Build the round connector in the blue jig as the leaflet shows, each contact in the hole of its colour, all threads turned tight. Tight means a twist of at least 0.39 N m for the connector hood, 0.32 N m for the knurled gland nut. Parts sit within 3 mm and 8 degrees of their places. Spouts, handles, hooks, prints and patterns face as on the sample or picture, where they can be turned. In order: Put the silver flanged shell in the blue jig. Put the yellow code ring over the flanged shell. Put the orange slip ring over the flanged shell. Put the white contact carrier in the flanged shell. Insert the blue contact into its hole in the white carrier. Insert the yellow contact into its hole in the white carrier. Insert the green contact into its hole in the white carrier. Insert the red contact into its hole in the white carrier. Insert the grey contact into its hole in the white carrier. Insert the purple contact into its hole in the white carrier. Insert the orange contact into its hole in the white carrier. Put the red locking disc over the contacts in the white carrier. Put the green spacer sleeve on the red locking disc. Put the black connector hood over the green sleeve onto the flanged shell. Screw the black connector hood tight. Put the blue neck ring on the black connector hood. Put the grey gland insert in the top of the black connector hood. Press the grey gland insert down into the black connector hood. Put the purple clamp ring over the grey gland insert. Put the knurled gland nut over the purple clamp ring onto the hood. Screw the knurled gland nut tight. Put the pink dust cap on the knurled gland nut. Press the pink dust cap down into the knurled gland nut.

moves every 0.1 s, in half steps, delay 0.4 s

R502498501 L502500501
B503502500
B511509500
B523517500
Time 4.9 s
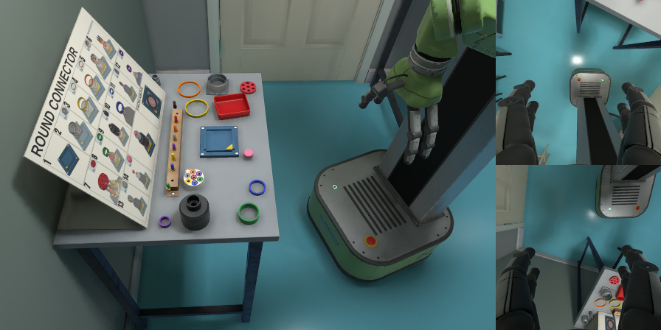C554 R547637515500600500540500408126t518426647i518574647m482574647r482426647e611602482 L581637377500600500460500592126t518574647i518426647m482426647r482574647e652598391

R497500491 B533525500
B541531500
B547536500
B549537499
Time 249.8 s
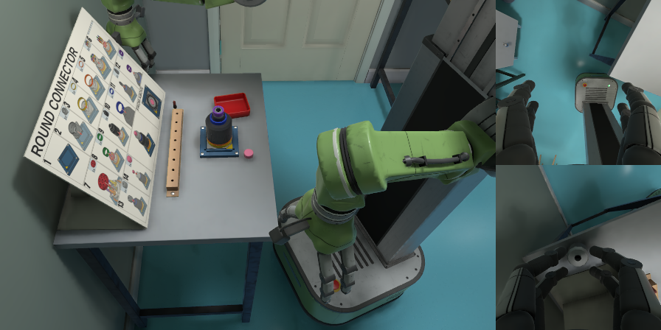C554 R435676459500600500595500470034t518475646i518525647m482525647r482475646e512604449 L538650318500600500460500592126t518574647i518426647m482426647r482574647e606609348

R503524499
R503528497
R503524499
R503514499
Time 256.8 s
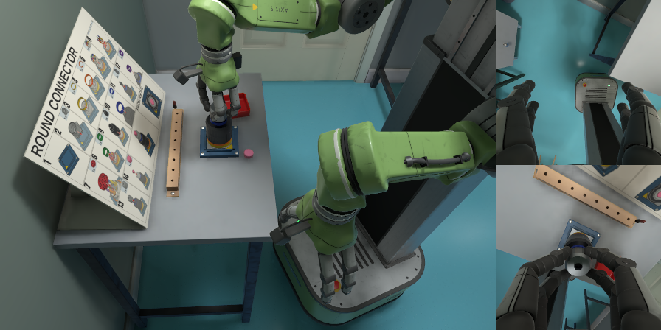C554 R495658406499600500451500587016t519484646i518516646m482517646r482483645e564610437 L538650318500600500460500592126t518574647i518426647m482426647r482574647e606609348

R503502503501552498500i502479491m502479491r502522491
R502502501501586498500i502479491m502479492r502522491
R502504501500608500500i502479491m502479492r502521491
R504504501500616500500i502479491m502479492r502522491
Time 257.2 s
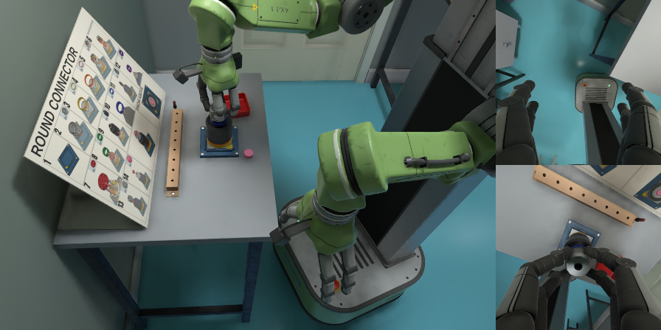C554 R495658406499600500455500589016t519484646i518516646m482517646r482483645e564610437 L538650318500600500460500592126t518574647i518426647m482426647r482574647e605609348

R504504501500618500500i502479491m502479491r502521491
R504504501500618500500i502479491m502479491r502521491
R504504501500616500500i502479491m502479491r502521491
R504504501500618500500i502479491m502480492r502521491
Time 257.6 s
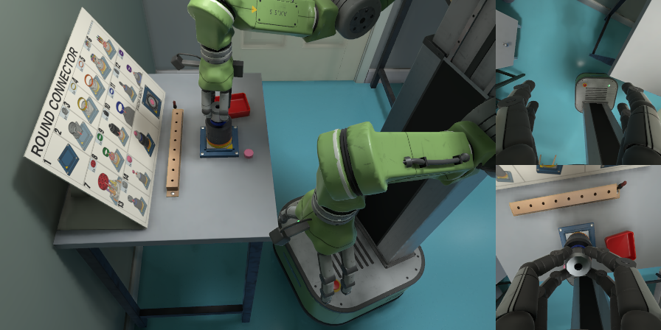C554 R495658406500600500518500598016t519484646i518516646m482517646r482483645e563613437 L538650318500600500460500592126t518574647i518426647m482426647r482574647e605609348

R504502501500618500500i502479491m502480492r502521491e498508499
R504502501498616499500i502479491m502480492r502521491e500500500
R504504501498616499500i502479491m502480492r502521491e502498501
R504504501500618500500i502479491m502480492r502521491
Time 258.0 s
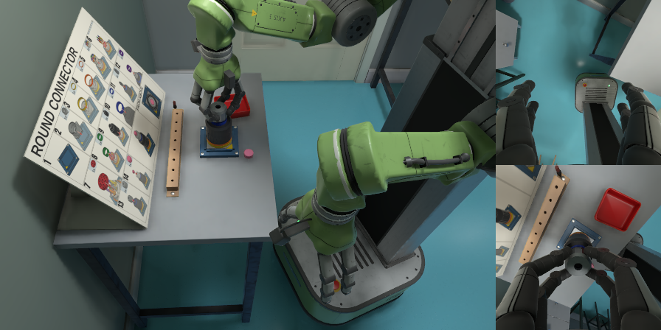C554 R495658406499600500586501550016t519484646i518516646m482517646r482483645e562617436 L538650318500600500460500592126t518574647i518426647m482426647r482574647e605609348

R502504501501616498500i502479491m502480492r502521491e496504499
R502504501500616500500i502479491m502480492r502521491e498502499
R501504503500618500500i502479491m502480492r502521491e500500500
R503502503500618500500i502479491m502480492r502521491e500500500
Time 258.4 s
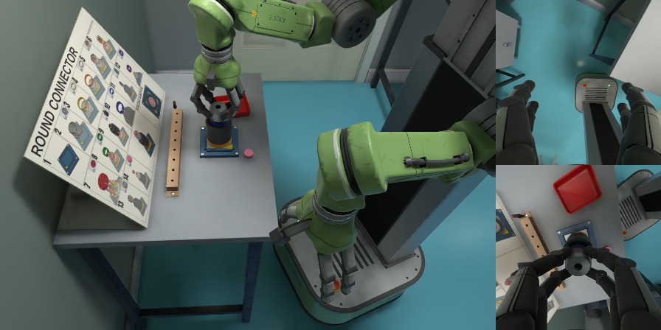C554 R495658406499600500594500467016t519484646i518516646m482517646r482483645e562618436 L538650318500600500460500592126t518574647i518426647m482426647r482574647e606609348

R501504503498618499500i502479491m502479492r502521491e500502500
R501504503498616499500i502479491m502479491r502521491e500502500
R503502503500616500500i502479491m502480491r502521491e500502500
R503504503500616500500i502479491m502479491r502521491e500502500
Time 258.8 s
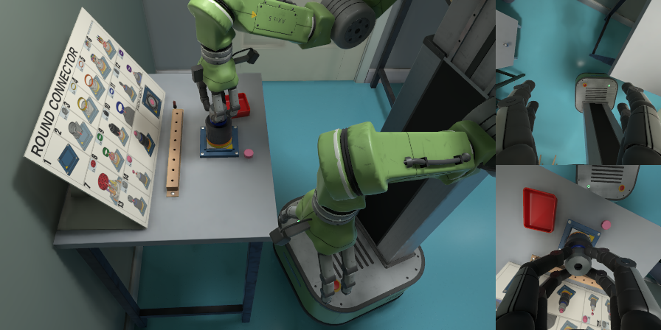C554 R495658406500600500536500407016t519484646i518516646m482517646r482483645e562619436 L538650318500600500460500592126t518574647i518426647m482426647r482574647e606609348

R502504501500616500500i502479491m502479491r502521491e500500500
R503502503500618500500i502479491m502479492r502521491e500502500
R503502503500616500500i502479491m502479492r502521491e502504501
R501504503500616500500i502479491m502479491r502521491
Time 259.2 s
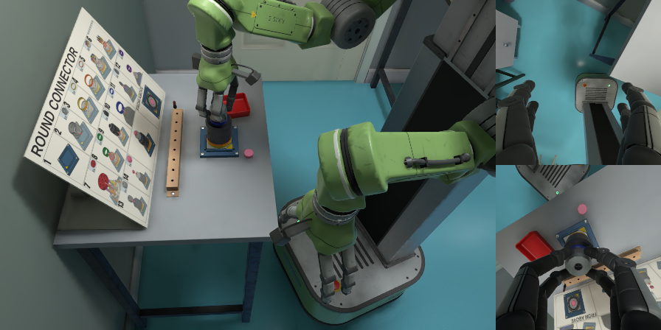C554 R495658406500600500453500412016t519484646i518516646m482517646r482483645e562619436 L538650318500600500460500592126t518574647i518426647m482426647r482574647e606609348

R503504503500618500500i502479491m502479491r502521491
R503502503500618500500i502479491m502479491r502521491
R503504503500600500500i502479491m502479491r502521491
R503502503500568500500i502479491m502479491r502521491
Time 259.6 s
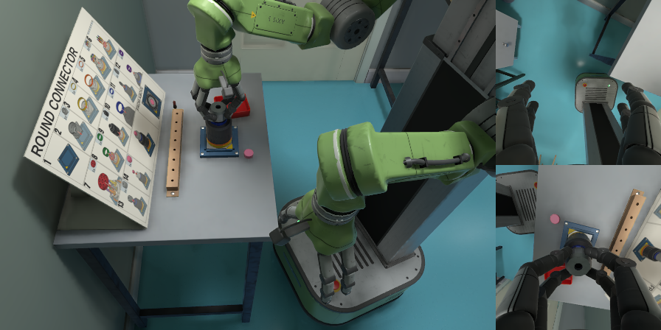C554 R495658405500600500402500478016t519484646i518516646m482517646r482483645e562619436 L538650318500600500460500592126t518574647i518426647m482426647r482574647e606609348

R504502501500538500500i502479491m502479491r502521491
R504502501500516500500i502479491m502479491r502521491
Ri502479491m502479491r502521491
Ri502479491m502479491r502521491
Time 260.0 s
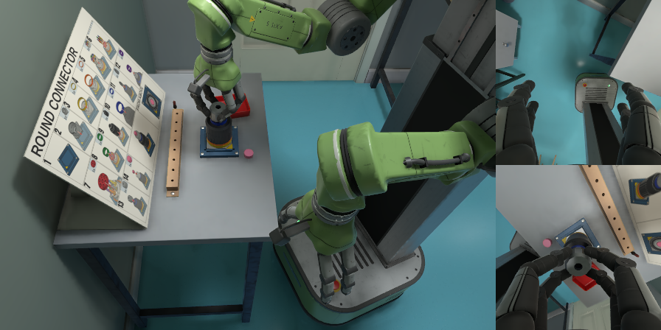C554 R495658406500600500415500553016t519484646i518516646m482517646r482483645e561623436 L538650318500600500460500592126t518574647i518426647m482426647r482574647e606609348

Ri502479491m502479491r502521491
Rt499507497i501489496m501489496r501511496
R503498503t500499500i500499500m500499500r500501500
R503496503i500501500m500501500r500499500
R502498501500498500500t500499500i500501500m500501500r500499500
R502498501500486500500t500499500i500502500m500502500r500498500
R502498501500468500500t500498500i500502500m500502500r500498500
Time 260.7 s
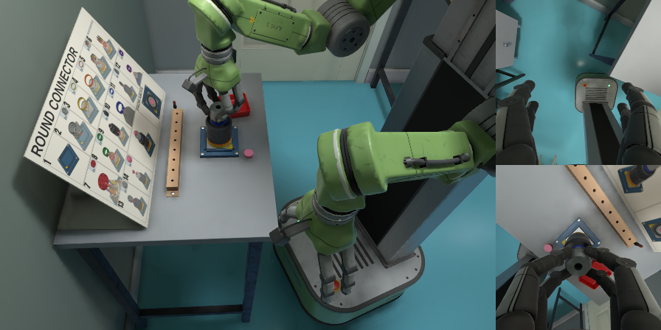C554 R495658406499600500421500562017t519484646i518517646m482517646r482483645e560624435 L538650318500600500460500592126t518574647i518426647m482426647r482574647e606609348

R502498501500440500500t500495500i500505500m500505500r500495500
R502500501500410500500t499493500i500506500m500505500r500495500
R502500501500392500500i500504500r500497500
R502498501500386500500t500498500m500502500
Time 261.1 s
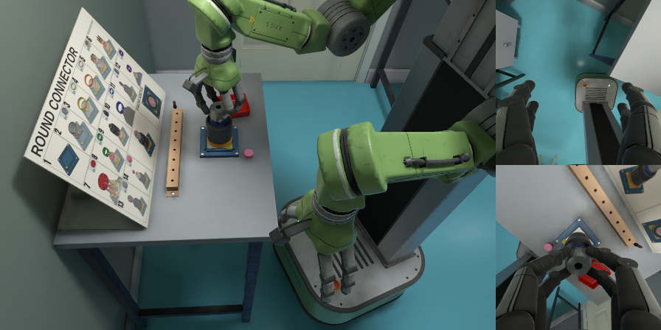C554 R495658406500600500419500558022t519481646i518519646m482520646r482480646e560623436 L538650318500600500460500592126t518574647i518426647m482426647r482574647e606609348

R502498501500386500500
R502500501500386500500
R502500501500386500500
R502498501500386500500
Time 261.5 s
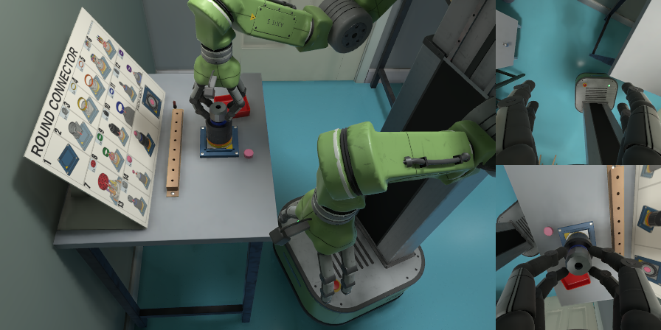C554 R495658406500600500400500501034t518475646i518525647m482525646r482475646e561621436 L538650318500600500460500592126t518574647i518426647m482426647r482574647e606609348

R502498501500386500500
R501498503500386500500
R501500503500388500500
R500500500500386500500
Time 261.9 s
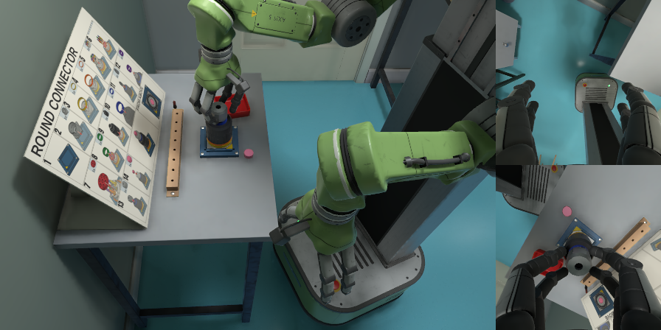C554 R495658406500600500433500426034t519475646i518525647m482525646r482475646e562617436 L538650318500600500460500592126t518574647i518426647m482426647r482574647e606609348

R500498500500386500500
R502498501500386500500
R504498501500386500500
R502500501499386502500
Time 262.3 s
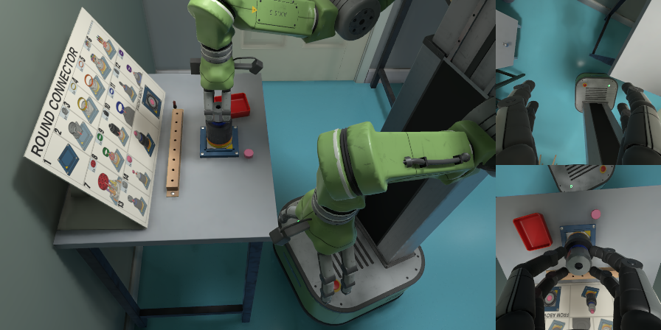C554 R495658406500600500512500401034t519475646i518525647m482525646r482475646e563613437 L538650318500600500460500592126t518574647i518426647m482426647r482574647e606609348

R502500501499386502500
R502500501500388500500e500494500
R502498501500386500500e498502499
R502498501500386500500
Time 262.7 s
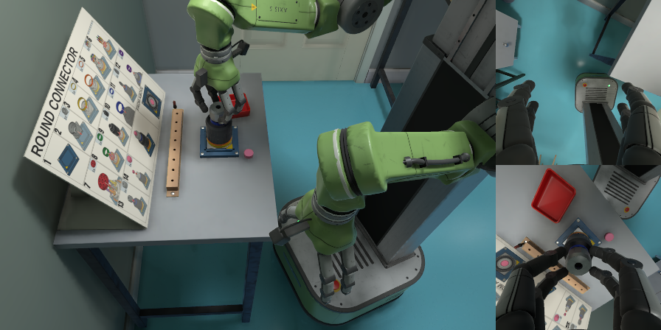C554 R495658406500600500583500444034t519475646i518525647m482525646r482475646e564609437 L538650318500600500460500592126t518574647i518426647m482426647r482574647e606609348

R502498501500386500500e500498500
R502498501500386500500e500504500
R502498501499386502500e500502500
R502498501500386500500e501500503
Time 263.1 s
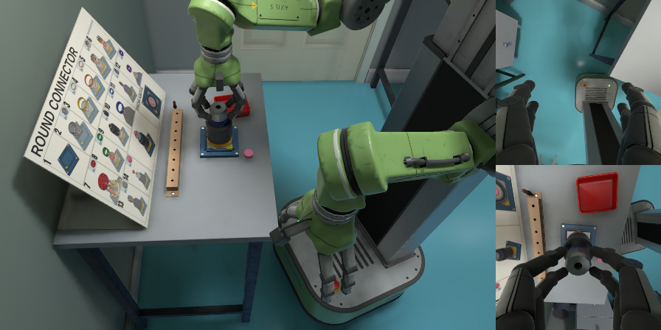C554 R495658406500600500597500525034t519475646i518525647m482525646r482475646e564608437 L538650318500600500460500592126t518574647i518426647m482426647r482574647e606609348

R502500501500386500500
R502500501500386500500
R501500503500402500500
R502498501500432500500
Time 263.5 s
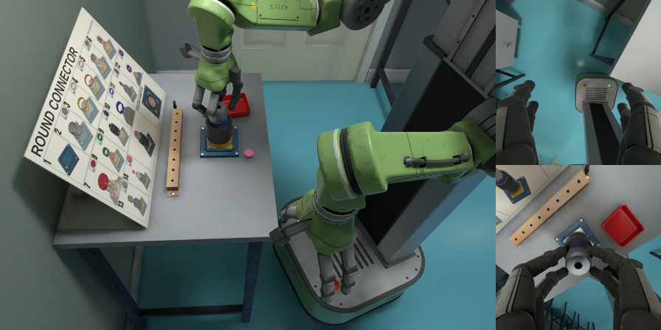C554 R495658406500600500544500590034t519475646i518525647m482525646r482475646e564608437 L538650318500600500460500592126t518574647i518426647m482426647r482574647e606609348

R502498501500464500500
R502498501499486502500
hold
Re495520496
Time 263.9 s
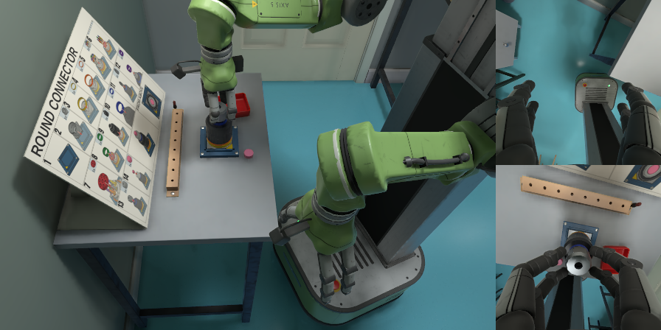C554 R495658406500600500466500594034t519475646i518525647m482525646r482475646e564605437 L538650318500600500460500592126t518574647i518426647m482426647r482574647e606609348

hold
Re495514496
R502500501
hold
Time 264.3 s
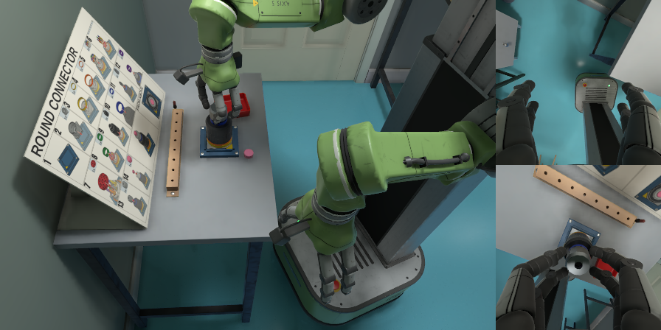C554 R495658406500600500450500587034t519475646i518525647m482525646r482475646e565604438 L538650318500600500460500592126t518574647i518426647m482426647r482574647e606609348

hold
R502500501500502500500t500504500i500495500m500495500r500504500
R502502501500506500500
R502502501500514500500i500495500
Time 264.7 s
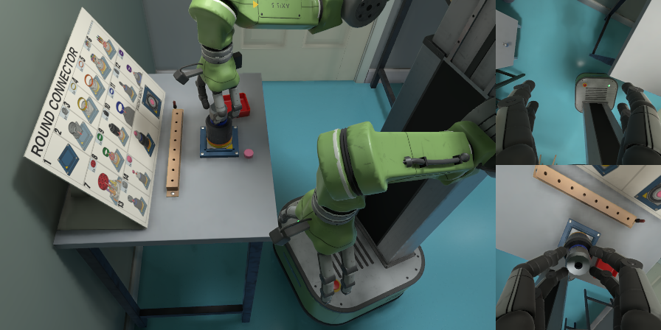C554 R495658406500600500451500587034t519475646i518525647m482525646r482475646e565606437 L538650318500600500460500592126t518574647i518426647m482426647r482574647e606609348

R500500500500524500500t500503500i500495500m500495500r500504500
R502498501500542500500t500503501i500495500m500496500r500504501
R502498501500562500500t500503501i500501500m500495500
R502500501500588500500t500499500i500499500m500499500r500500501
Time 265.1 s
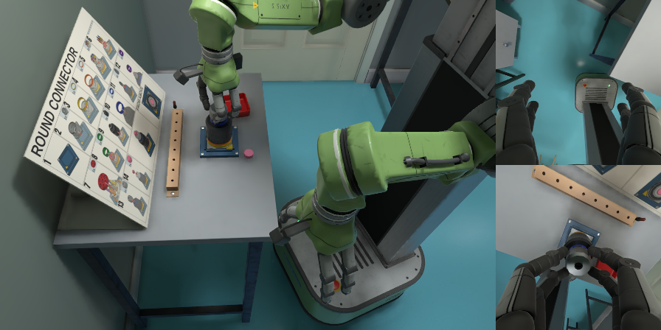C554 R495659406500600500454500589027t519478646i518521647m482521646r482478646e565607437 L538650318500600500460500592126t518574647i518426647m482426647r482574647e606609348

R502500501500608500500t500505498i500490497m500491497r500509497
R501500503500618500500t500510495i500481493m500484493r500516493
R502500501500620500500t500516493i500476489m500477490r500523489
R502498501500620500500m500480491
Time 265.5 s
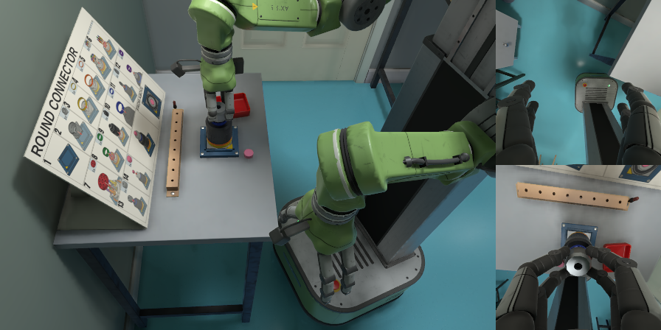C554 R495658406500600500489500599023t519481647i518520647m482519647r482481647e564608437 L538650318500600500460500592126t518574647i518426647m482426647r482574647e606609348

R502498501499618502500
R502498501499618502500t499514495i500478491r500521491
R502498501500618500500
R500498500500618500500
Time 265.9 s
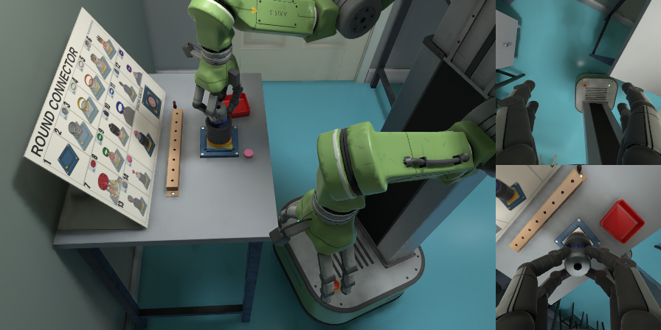C554 R495659406500600500570500572019t519482645i518517646m482516646r482483646e563613437 L538650318500600500460500592126t518574647i518426647m482426647r482574647e606609348

R499498502500620500500e496504499
R501498503500620500500
R502498501500618500500e496502499
R502498501500618500500e498500499
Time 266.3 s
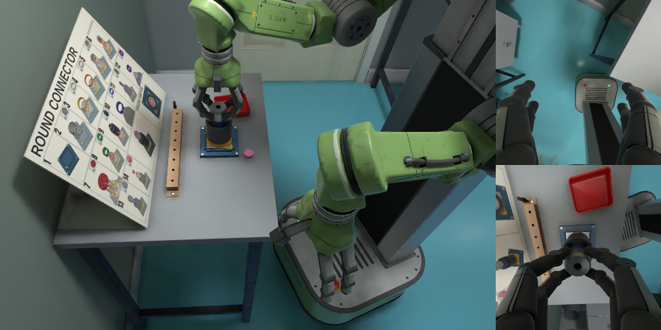C554 R495659406500600500600500492019t519482646i518516646m482516645r482483646e563618437 L538650318500600500460500592126t518574647i518426647m482426647r482574647e606609348

R502498501500620500500e500498500
R502498501500620500500e500498500
R502498501500618500500e498500499
R501498503499620502500e500502500
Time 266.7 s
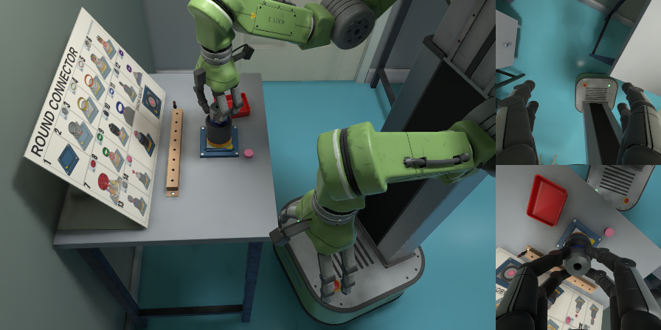C554 R495659406500600500556500417019t519482646i518516646m482516645r482483646e562619436 L538650318500600500460500592126t518574647i518426647m482426647r482574647e606609348

R501498503499620502500e500500500
R504498501500618500500e500498500
R504498501500620500500e498500499
R502498501500620500500e498500499
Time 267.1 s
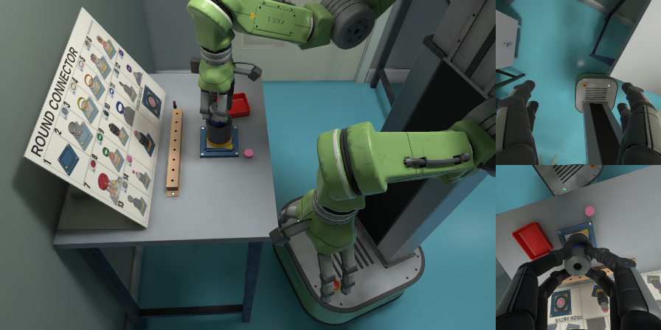C554 R495659406500600500471500404019t519482646i518516646m482516645r482483646e562619436 L538650318500600500460500592126t518574647i518426647m482426647r482574647e606609348

R502498501500620500500
R502498501500620500500
R502498501500614500500
R502498501500592500500
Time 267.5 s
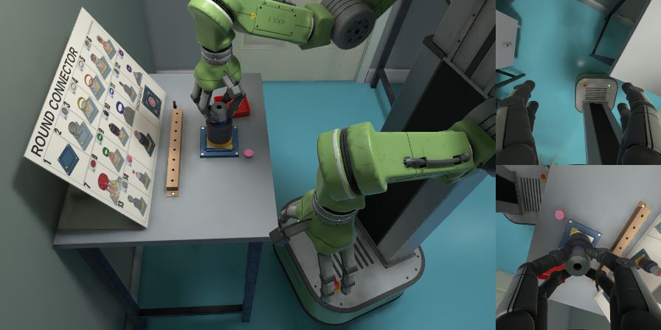C554 R495659406500600500408500462018t519482646i518516646m482516645r482483646e562619436 L538650318500600500460500592126t518574647i518426647m482426647r482574647e606609348

R502498501500562500500
R502498501500532500500
hold
hold
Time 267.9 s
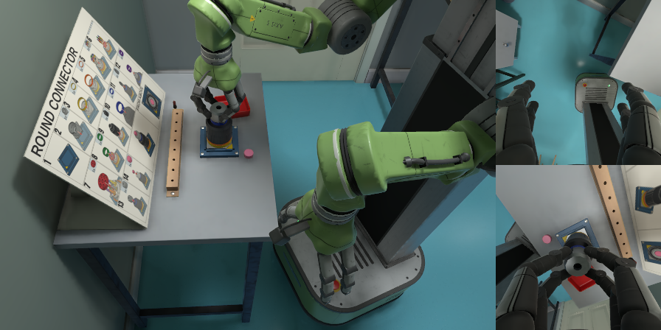C554 R495659406500600500411500545018t519482646i518516646m482516645r482483646e561622436 L538650318500600500460500592126t518574647i518426647m482426647r482574647e606609348

R502496501t499511496i500484494m500486495r500516494
Rt500504499i500494498m500495499r500506498
R502496501t500499500i500501500m500501500r500499500
R504496501500494500500t500499500i500501500r500499500
